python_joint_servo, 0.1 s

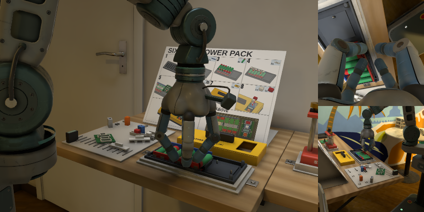R joints 67 -11 6 121 0 53 -156, 300 -412 855, 0 0 -100, -17 98 0, 28, tips 0 -23 158, 23 0 157, 0 24 158, -24 0 158. Torso joints 490. Base. Camera -248 -485 1095, 94 23 -24, 24 -97 2
arm.servo_j([1.163, -0.184, 0.102, 2.112, 0.002, 0.929, -2.726])
arm.gripper.move(0.028)
arm.move_thumb(0.000, -0.023, 0.158)
arm.move_index(0.023, 0.000, 0.157)
arm.move_middle(0.000, 0.024, 0.158)
arm.move_ring(-0.024, 0.000, 0.158)
torso.move(0.490)
base.move(0.000, 0.000, 0.000)

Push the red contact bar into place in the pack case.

arm.servo_j([1.198, -0.234, 0.098, 2.122, 0.002, 0.924, -2.928])
arm.move_thumb(0.000, -0.022, 0.158)
arm.move_middle(0.000, 0.024, 0.157)
arm.move_ring(-0.024, 0.000, 0.157)
